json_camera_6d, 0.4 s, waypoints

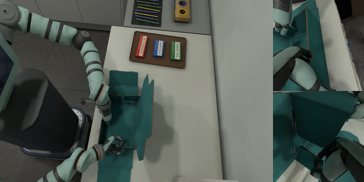R -51 247 856, 83 39 39, 18 -86 48, 0, tips 14 32 90, 16 43 91, 5 38 53. L -152 118 947, -19 11 97, -43 -90 2, 57, tips 14 6 103, 13 -91 103, 5 -37 62. Base. Camera 941, 3 -42 -91
{"right": {"position": [-0.051, 0.247, 0.856], "rotation": [-0.523, 0.327, 0.788, 0.180, -0.860, 0.477], "gripper": 0.000, "thumb": [0.014, 0.032, 0.090], "index": [0.016, 0.043, 0.091], "middle": [0.005, 0.038, 0.053]}, "left": {"position": [-0.152, 0.118, 0.947], "rotation": [-0.881, 0.416, -0.223, -0.431, -0.902, 0.020], "gripper": 0.057, "thumb": [0.014, 0.006, 0.103], "index": [0.013, -0.091, 0.103], "middle": [0.005, -0.037, 0.062]}, "base": [0.000, 0.000, 0.000]}

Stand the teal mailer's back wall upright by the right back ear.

{"right": {"position": [-0.059, 0.252, 0.868], "rotation": [-0.452, 0.353, 0.819, 0.186, -0.861, 0.473], "gripper": 0.000, "thumb": [0.016, 0.044, 0.083], "index": [0.019, 0.032, 0.083], "middle": [0.005, 0.038, 0.053]}, "left": {"position": [-0.153, 0.119, 0.953], "rotation": [-0.883, 0.413, -0.224, -0.422, -0.907, -0.009], "gripper": 0.056, "thumb": [0.013, 0.006, 0.103], "index": [0.015, -0.092, 0.102], "middle": [0.005, -0.037, 0.062]}, "base": [0.000, 0.000, 0.000]}
